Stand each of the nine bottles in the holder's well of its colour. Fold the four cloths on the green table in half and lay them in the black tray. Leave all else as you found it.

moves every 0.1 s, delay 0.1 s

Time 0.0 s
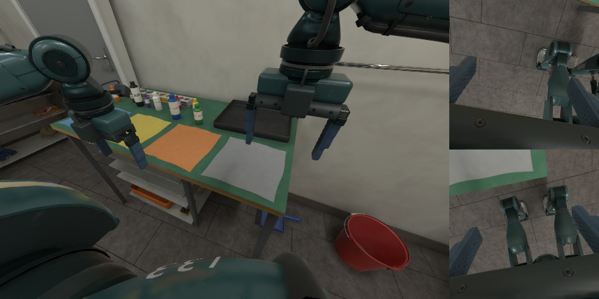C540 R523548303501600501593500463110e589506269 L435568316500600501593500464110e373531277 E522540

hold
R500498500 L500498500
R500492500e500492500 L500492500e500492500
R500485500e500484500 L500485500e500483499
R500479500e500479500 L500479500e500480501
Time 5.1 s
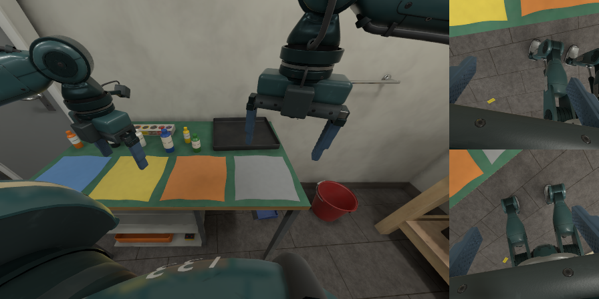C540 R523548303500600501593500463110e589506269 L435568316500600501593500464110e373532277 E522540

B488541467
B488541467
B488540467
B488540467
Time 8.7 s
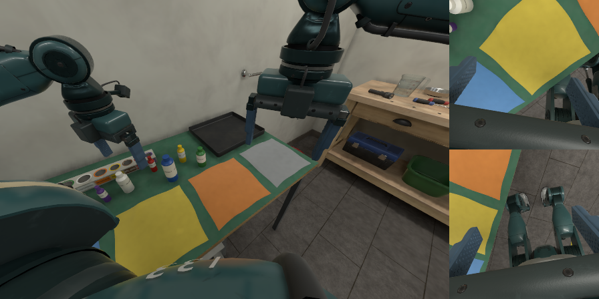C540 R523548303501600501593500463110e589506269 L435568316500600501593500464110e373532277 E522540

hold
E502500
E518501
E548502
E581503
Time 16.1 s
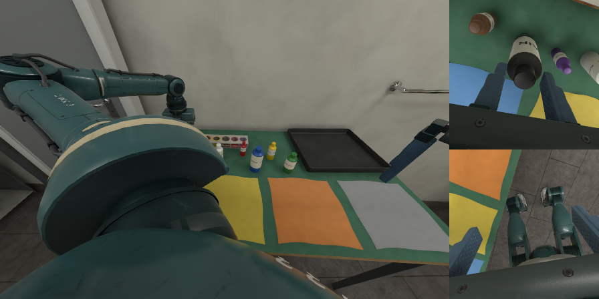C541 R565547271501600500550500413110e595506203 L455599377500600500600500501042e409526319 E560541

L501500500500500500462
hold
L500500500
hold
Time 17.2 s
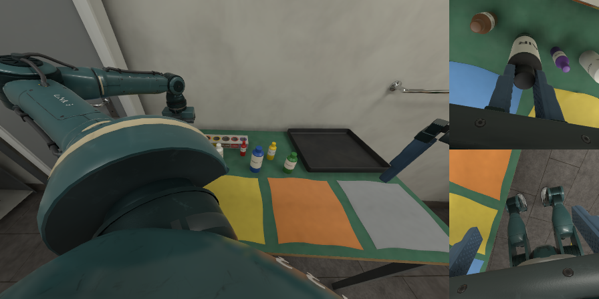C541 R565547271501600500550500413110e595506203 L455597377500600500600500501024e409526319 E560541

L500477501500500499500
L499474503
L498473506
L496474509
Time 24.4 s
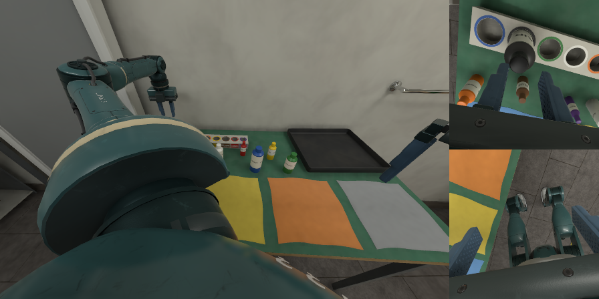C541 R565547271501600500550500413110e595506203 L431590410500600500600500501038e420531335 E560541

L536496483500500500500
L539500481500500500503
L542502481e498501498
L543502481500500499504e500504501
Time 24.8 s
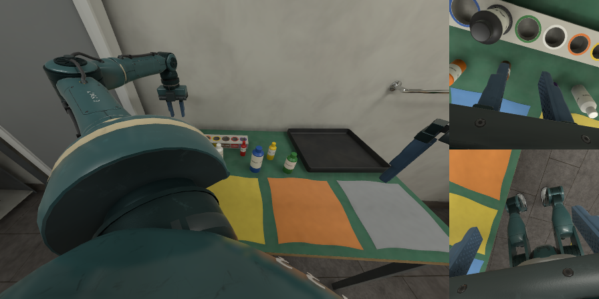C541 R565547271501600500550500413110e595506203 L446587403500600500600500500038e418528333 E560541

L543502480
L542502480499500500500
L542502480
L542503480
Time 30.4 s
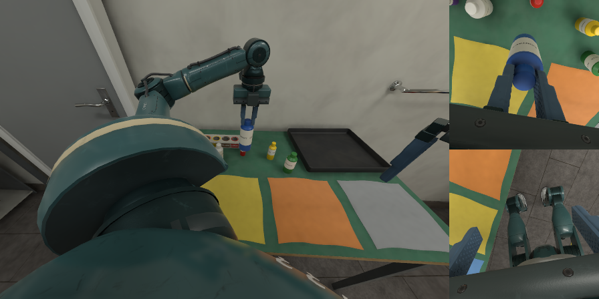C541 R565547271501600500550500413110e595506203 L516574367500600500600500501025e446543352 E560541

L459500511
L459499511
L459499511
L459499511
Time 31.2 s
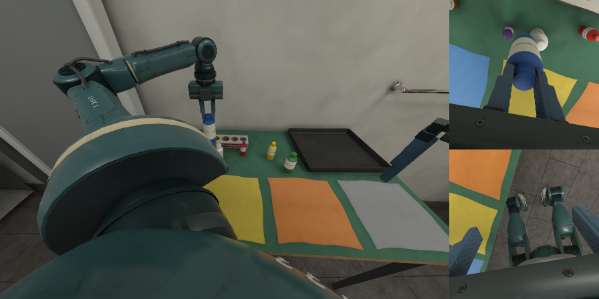C541 R565547271501600500550500413110e595506203 L480574376500600500600500501025e419531334 E560541

L459499510
L459500511
L459500511
L459499511
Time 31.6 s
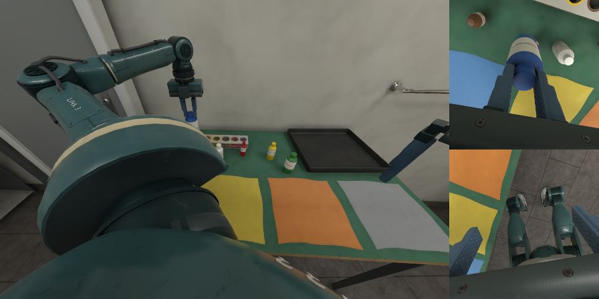C541 R565547271501600500550500413110e595506203 L462574381500600500600500501025e412530325 E560541

L459499511
L460499511
L459499511
L460499511
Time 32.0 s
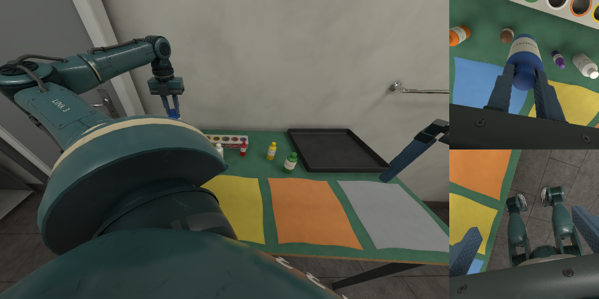C541 R565547271501600500550500413110e595506203 L444574386500600499600500501025e409528320 E560541

L460500511
L462501512
L465501513
L469501514
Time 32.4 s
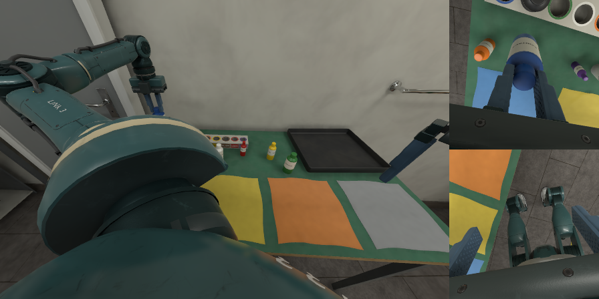C541 R565547271501600500550500413110e595506203 L426574391500600499600500501025e408528318 E560541

L475502517
L481503519
L487503522501500501500
L492503525
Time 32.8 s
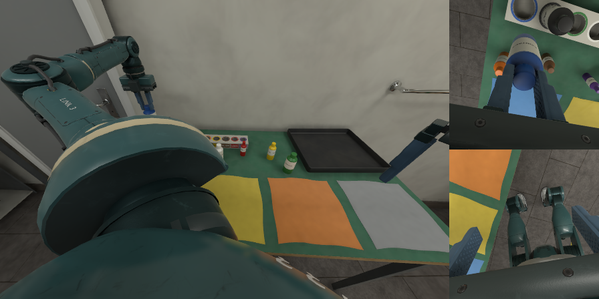C541 R565547271501600500550500413110e595506203 L415576398501600499600499501025e411529324 E560541

L497505525
L499506523
L500508518
L500510512
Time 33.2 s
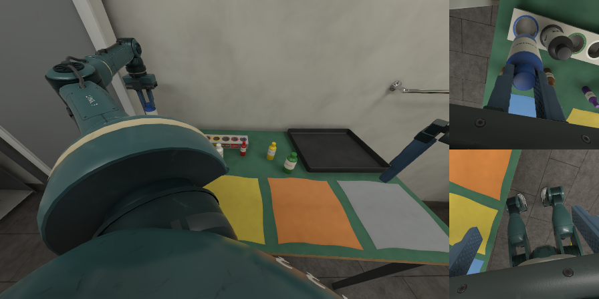C541 R565547271501600500550500413110e595506203 L413578408500600500600500501025e419532334 E560541

L500512506
L500513502
L500514500
L500514500
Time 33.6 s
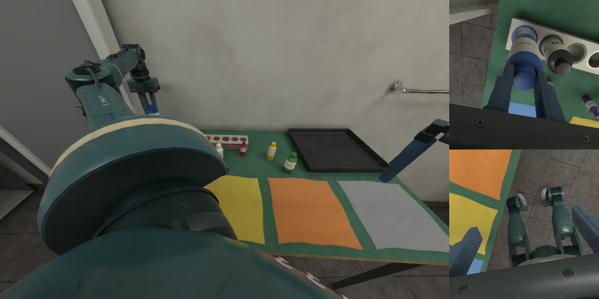C541 R565547271501600500550500413110e595506203 L413583412500600500600500501025e422534337 E560541

L500514500
L500513500
L500512499
L500510500
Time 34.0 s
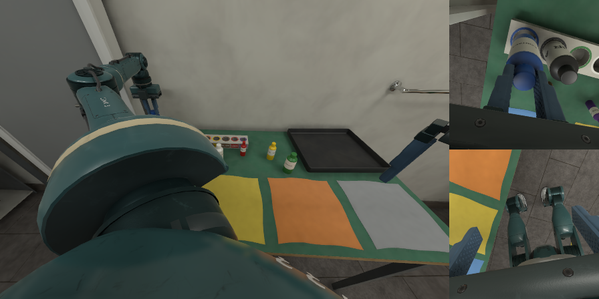C541 R565547271501600500550500413110e595506203 L413590412500600500600500501025e422535337 E560541

L500507500
L500504500
hold
L500500500
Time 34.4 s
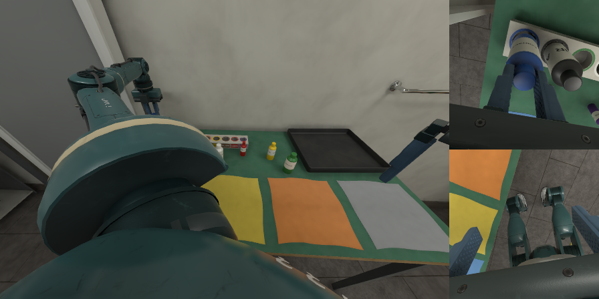C541 R565547271501600500550500413110e595506203 L413593412500600500600500501025e422536337 E560541

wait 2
L500500500
L500501500
L500502500
L500502499
L500503499
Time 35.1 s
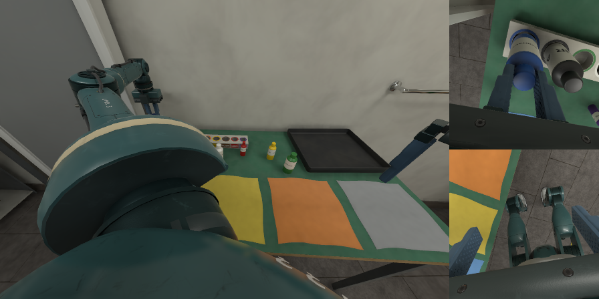C541 R565547271501600500550500413110e595506203 L413594412500600500600500501025e422536337 E560541

L500504500
L500505500
L500506500
L500507500
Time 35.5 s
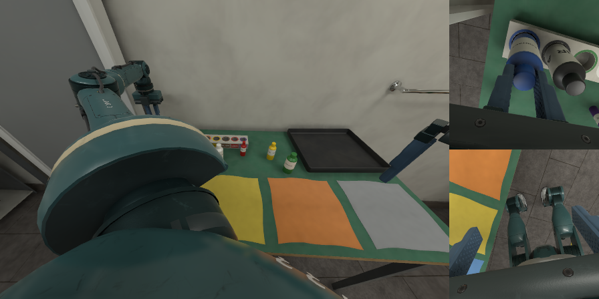C541 R565547271501600500550500413110e595506203 L413596412500600500600500501025e422536337 E560541

L500508500
L500509500
L500509500
L500507500
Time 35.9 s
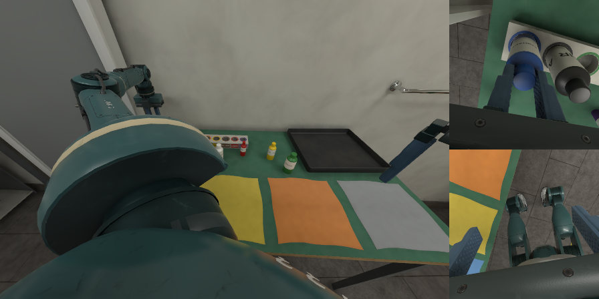C541 R565547271501600500550500413110e595506203 L413599412500600500600500501025e422537337 E560541

L500504500
hold
hold
hold
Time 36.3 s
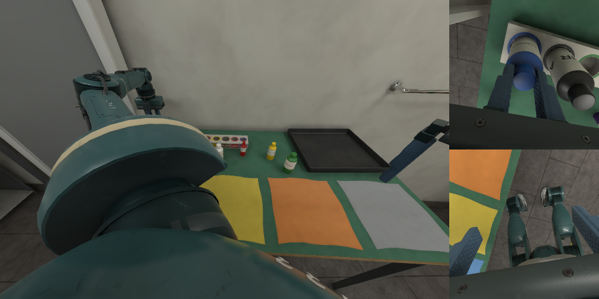C541 R565547271501600500550500413110e595506203 L413602412500600500600500501025e422538337 E560541

L499500500500500500514
hold
hold
hold
hold
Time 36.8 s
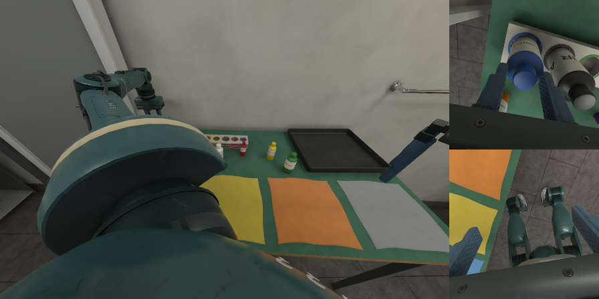C541 R565547271501600500550500413110e595506203 L412602412500600500600500501039e422538338 E560541

hold
L501498500
L501494500
L500489499
L501485499
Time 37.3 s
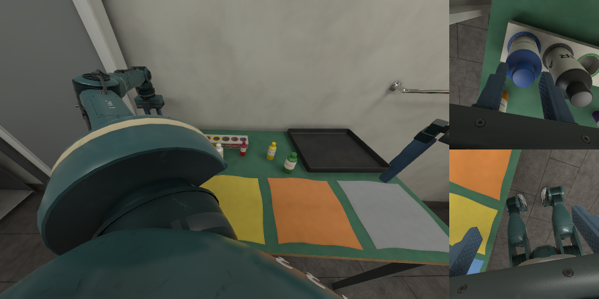C541 R565547271501600500550500413110e595506203 L413600412500600500600500501039e422538337 E560541

L505481498
L511479497500500499500
L518481495
L525486492
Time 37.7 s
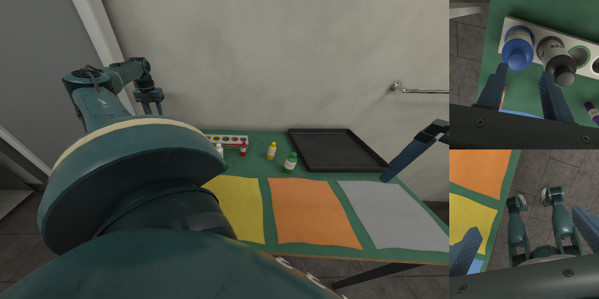C541 R565547271501600500550500413110e595506203 L416591411501600500600499501039e420535336 E560541

L534493489
L540499486
L543502485
L545503486
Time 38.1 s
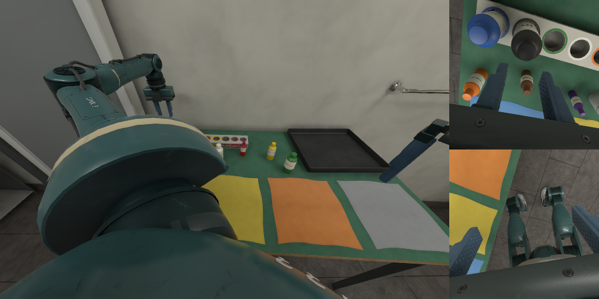C541 R565547271501600500550500413110e595506203 L431589406500600500600500501039e417533332 E560541

L545503486
L545503485
L544503485
L544503485499500500503e506505507
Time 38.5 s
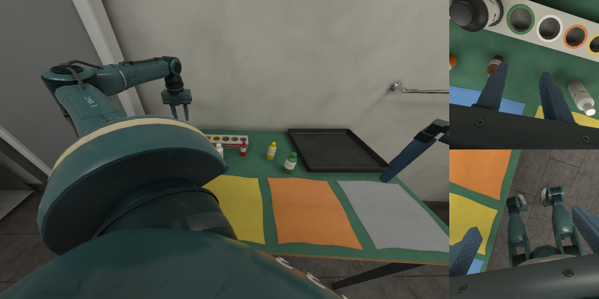C541 R565547271501600500550500413110e595506203 L451590399500600501600500501039e416532331 E560541

L544503486e508506509
L545503486e510507511
L544503486
L544503485
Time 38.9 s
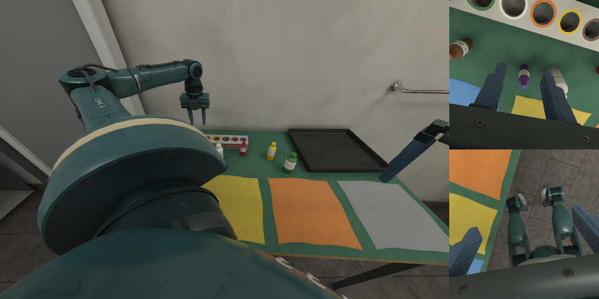C541 R565548271501600500550500413110e595506203 L471591393500600500600500501042e420535335 E560541

L544504485
L544504485
L545503485
L545503486
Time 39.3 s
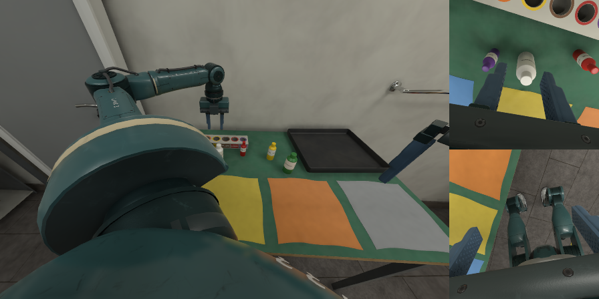C541 R565548271501600500550500413110e595506203 L490593386500600500600500501042e427537342 E560541

L544503486
L544503485
L544503485
L544503486
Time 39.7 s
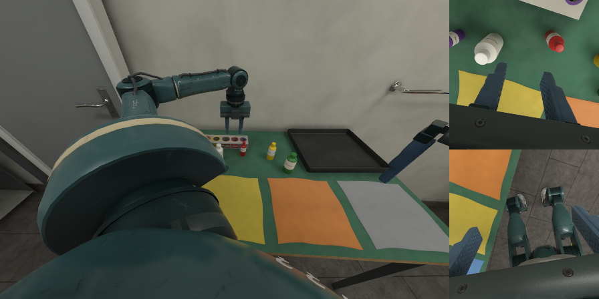C541 R565548271501600500550500413110e595506203 L510594380500600500600500501042e439542349 E560541

L545503486
L545503486
L544503485
L544503485500500500503
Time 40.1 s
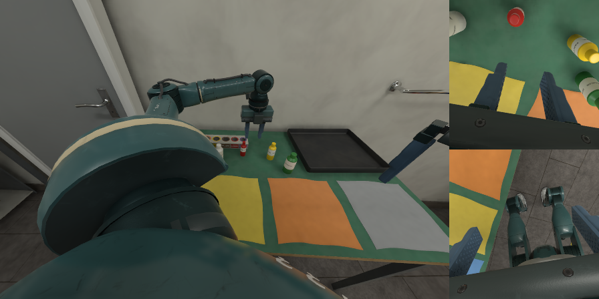C541 R565548271501600500550500413110e595506203 L529595374500600500600500501042e454548355 E560541

L544503486
L544503486e540505502
L543503486e540502500
L542504486
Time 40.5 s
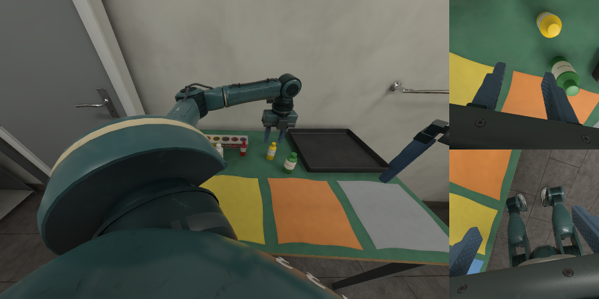C541 R565548271501600500550500413110e595506203 L549596367500600500600500501045e472551357 E560541

L538506487
L532509489
L524512492
L516515495
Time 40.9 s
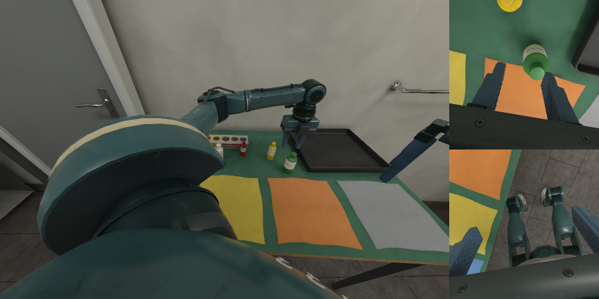C541 R565547271501600500550500413110e595506203 L564599362500600500600500501045e488553355 E560541

L509516497
L504516499
L502514500
L500512500
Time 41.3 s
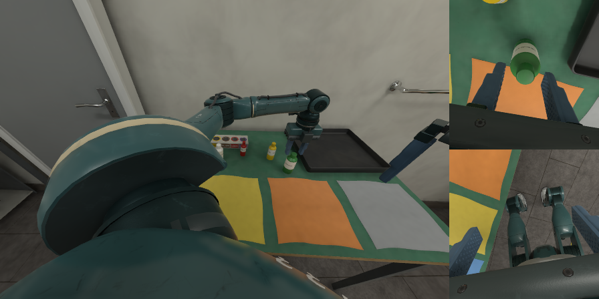C541 R565547271501600500550500413110e595506203 L568606361500600500600500501045e493556353 E560541

L500509500
L500506500
hold
hold
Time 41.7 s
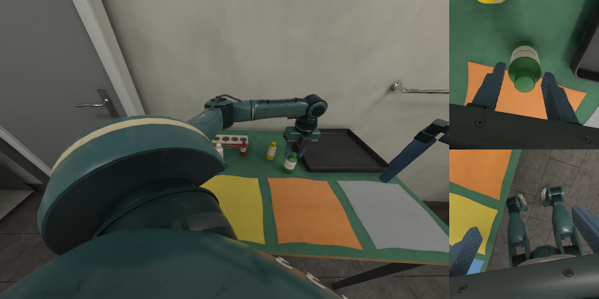C541 R565547271501600500550500413110e595506203 L568610361500600500600500501045e493558353 E560541

hold
L500499499500500500496
L501499499500500500484
L501499499
hold
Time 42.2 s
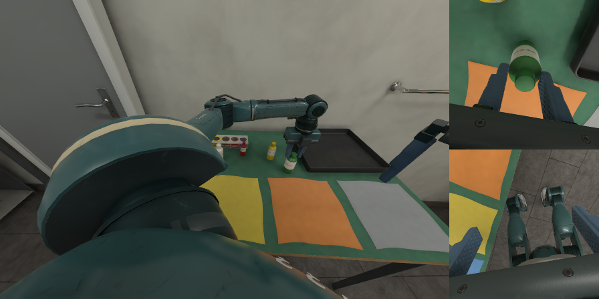C541 R565547271501600500550500413110e595506203 L568609360500600500600500501033e493558353 E560541

L500499499
hold
hold
hold
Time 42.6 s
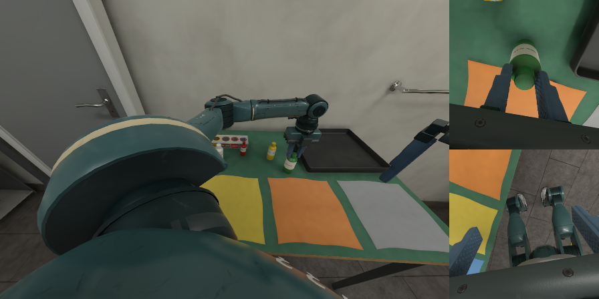C541 R565547271501600500550500413110e595506203 L568609360500600500600500501029e493558353 E560541

L500501500500500500471
hold
hold
hold
L500500500
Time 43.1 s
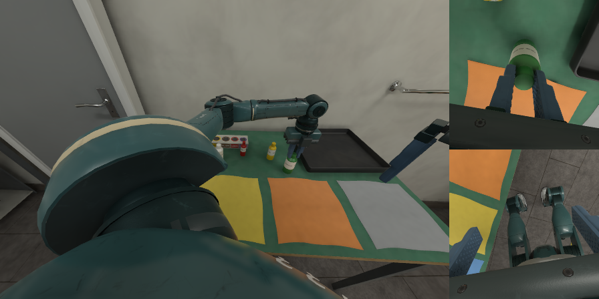C541 R565547271501600500550500413110e595506203 L568609360500600500600500501022e493558353 E560541

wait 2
L500497500
L500493500
L501486500
L501480500
L500474500
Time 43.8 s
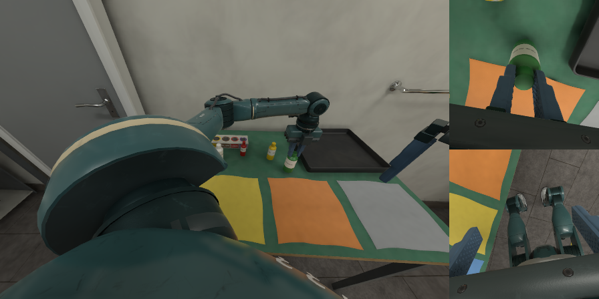C541 R565547271501600500550500413110e595506203 L568606360500600500600500501022e493557353 E560541

L500472500
L499471500
L498471501e499485502
L494472503
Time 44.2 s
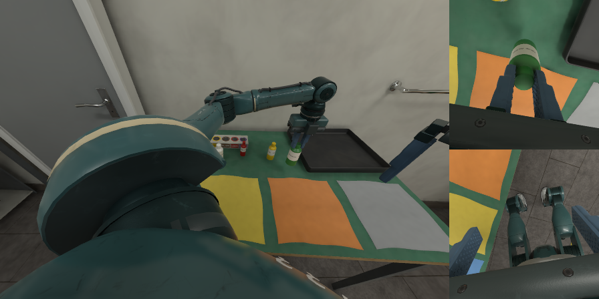C541 R565547271501600500550500413110e595506203 L568594360500600500600500501022e494553354 E560541

L489473505
L482478507
L475484509
L469491512
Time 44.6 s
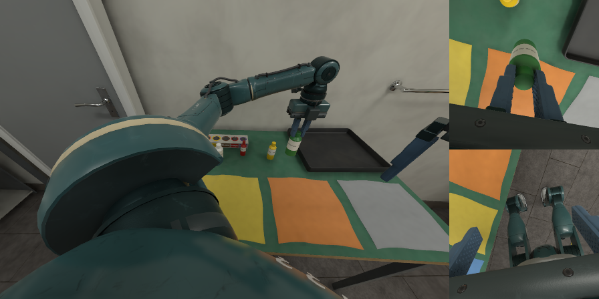C541 R565547271501600500550500413110e595506203 L562582363500600500600500501022e487546356 E560541

L464496515
L462499515500500500500
L461500515
L461500516
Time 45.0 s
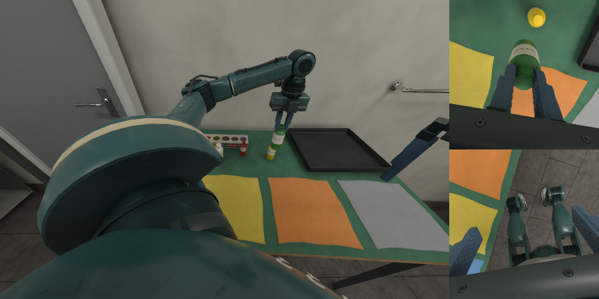C541 R565547271501600500550500413110e595506203 L548580368500600500600500501022e476546357 E560541

L461500516
L461499515
L461499515
L461499516
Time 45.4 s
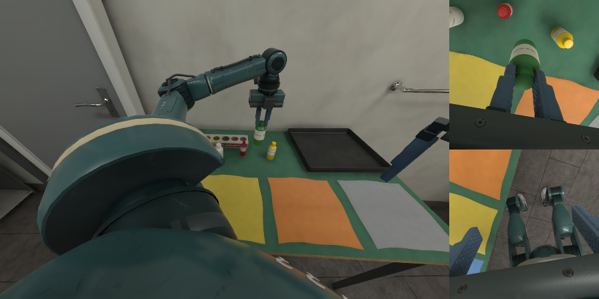C541 R565547271501600500550500413110e595506203 L531580375501600500600499501022e460545356 E560541

L461499516
L461500515
L461500515
L461499516
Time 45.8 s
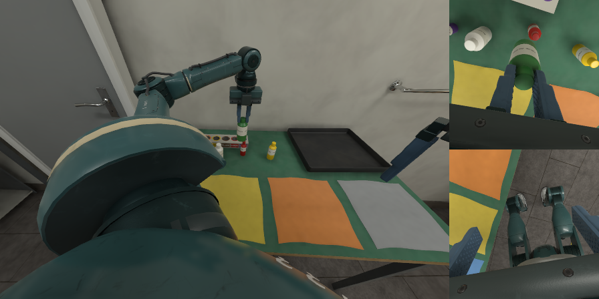C541 R565547271501600500550500413110e595506203 L514580382500600500600500501022e446543352 E560541

L461499516
L461499516
L461499516
L462500515
